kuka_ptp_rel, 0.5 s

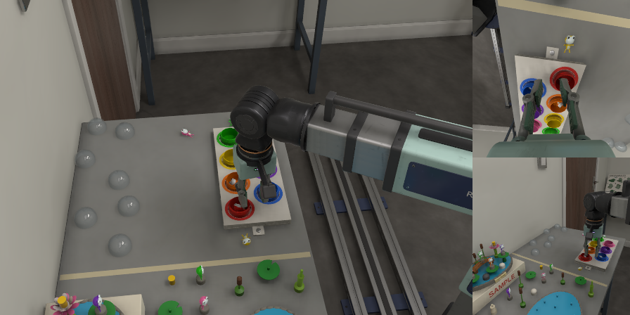R joints 74 87 48 50 0 -87 47, 205 -535 57, -1 0 -100, 86 -51 -1, 32. Torso joints 624. Base. Camera 720 -101 861, -51 -48 -72, -68 73 0

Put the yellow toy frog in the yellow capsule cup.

PTP_REL {A1 -5.77, A2 -0.82, A3 -6.7, A4 -6.8, A5 0.32, A6 1.18, A7 8.18}
